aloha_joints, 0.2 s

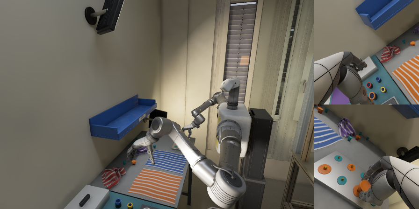R joints 12 93 -36 141 -150 53 -104, 401 -347 62, 8 1 -100, 100 1 8, 24, tips 15 30 135, 26 70 136, 6 69 136, -11 63 131. L joints -1 85 22 133 77 -81 41, 488 465 315, 0 0 -100, -100 0 0, 104, tips 9 10 133, 25 -112 135, 7 -113 135, -11 -113 131. Torso joints 753. Base. Camera 159 1179 831, 31 -91 -28, -95 -32 -1
[-0.012, 1.488, 0.390, 2.314, 1.341, -1.418, 0.717, 1.00, 0.009, 0.010, 0.133, 0.025, -0.112, 0.135, 0.007, -0.113, 0.135, -0.011, -0.113, 0.131, 0.209, 1.628, -0.636, 2.455, -2.625, 0.928, -1.814, 0.23, 0.015, 0.030, 0.135, 0.026, 0.070, 0.136, 0.006, 0.069, 0.136, -0.011, 0.063, 0.131, 0.753, 0.000, 0.000, 0.000]

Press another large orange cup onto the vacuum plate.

[-0.012, 1.488, 0.390, 2.314, 1.341, -1.418, 0.717, 1.00, 0.009, 0.010, 0.133, 0.025, -0.112, 0.135, 0.007, -0.113, 0.135, -0.011, -0.113, 0.131, 0.243, 1.631, -0.655, 2.408, -2.518, 0.889, -1.873, 0.08, 0.015, 0.052, 0.128, 0.024, 0.058, 0.132, 0.007, 0.061, 0.132, -0.011, 0.062, 0.132, 0.753, 0.000, 0.000, 0.000]
